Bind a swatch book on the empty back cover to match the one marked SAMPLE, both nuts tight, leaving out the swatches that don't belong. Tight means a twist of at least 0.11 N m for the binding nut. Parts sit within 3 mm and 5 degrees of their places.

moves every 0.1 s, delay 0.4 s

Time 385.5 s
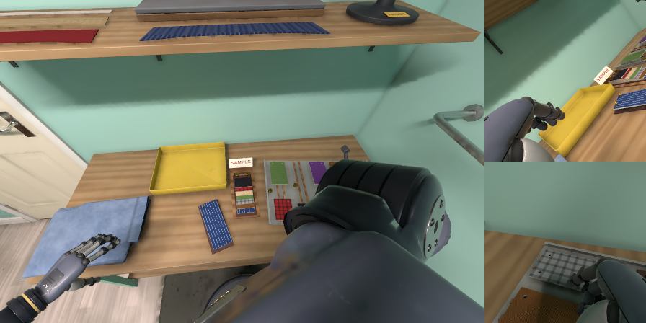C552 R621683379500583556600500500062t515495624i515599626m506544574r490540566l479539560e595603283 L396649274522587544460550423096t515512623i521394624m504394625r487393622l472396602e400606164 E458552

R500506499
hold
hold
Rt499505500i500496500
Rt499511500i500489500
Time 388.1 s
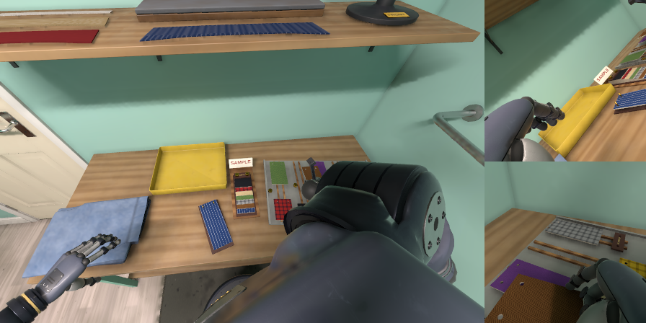C552 R577678360494583556599500511050t516503625i515592626m506545563r490542556l478542551e591608266 L396649274522587544460550423096t515512623i521394624m504394625r487393622l472396602e400606164 E458552

R451496479500496500500e481513492
R451496479500496501500e479513493
R451496479500496501500e478513493
R451496479500496500500e477513494
R451496479500496500500e475513495
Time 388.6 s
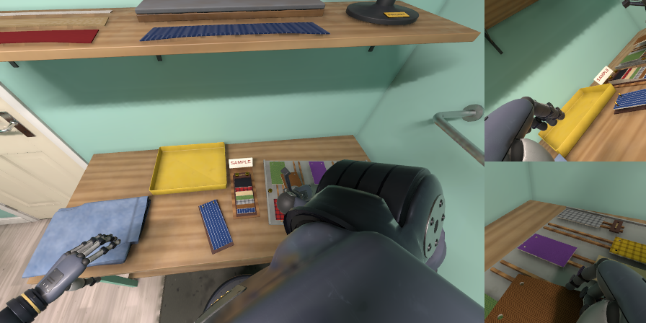C552 R551675348490582556598499519050t516503625i515592626m506545563r490543556l478542550e583614261 L395649274522587544460550423096t515512623i521394624m504394625r487393622l472396602e400606164 E458552

R451497479500495500500e474512495
R451498479500496500500e472512494
R451499479500496500500e469512495
R451500479500496500500e468510495
R451500479500496501500e468509495
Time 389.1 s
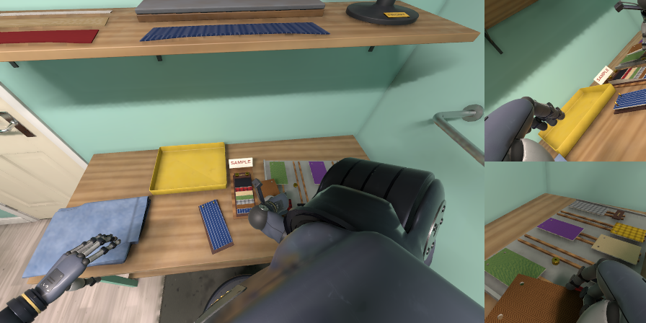C552 R524673337486582555597500526050t516503625i515592626m506545563r490543556l478542550e571621257 L396649274522587544460550423096t515512623i521394624m504394625r487393622l472396602e400606164 E458552

R451501479500496501500e467508496
R451503479500496500500e466506497
R452507479500496500500e468506505
R452512480499496501500e472507519
R456517481499496500500e473506523
